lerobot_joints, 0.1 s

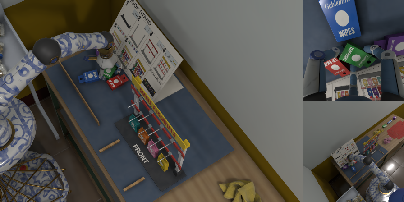R joints -3 56 10 75 -10 49 -15, 626 85 29, 2 1 -100, 86 50 2, 57, tips 0 -36 146, 33 18 146, -32 18 147. Torso joints 586. Base. Camera 151 -872 1674, 30 38 -87, 84 -54 5
{"j1.pos": -2.6, "j2.pos": 56.3, "j3.pos": 9.9, "j4.pos": 74.9, "j5.pos": -10.4, "j6.pos": 48.7, "j7.pos": -15.3, "grip.pos": 40, "thumb_x.pos": 0.0, "thumb_y.pos": -36.3, "thumb_z.pos": 146.4, "index_x.pos": 32.5, "index_y.pos": 18.4, "index_z.pos": 146.3, "middle_x.pos": -31.5, "middle_y.pos": 18.0, "middle_z.pos": 146.7, "t1.pos": 585.6, "forward.pos": 0.0, "left.pos": 0.0, "turn_left.pos": 0.0}

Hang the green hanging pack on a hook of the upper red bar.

{"j1.pos": -2.6, "j2.pos": 55.4, "j3.pos": 9.8, "j4.pos": 75.5, "j5.pos": -10.5, "j6.pos": 48.7, "j7.pos": -15.2, "grip.pos": 30, "thumb_x.pos": 0.0, "thumb_y.pos": -32.2, "thumb_z.pos": 145.5, "index_x.pos": 26.5, "index_y.pos": 15.9, "index_z.pos": 144.8, "middle_x.pos": -24.4, "middle_y.pos": 14.4, "middle_z.pos": 145.1, "t1.pos": 585.8, "forward.pos": 0.0, "left.pos": -0.1, "turn_left.pos": 0.0}
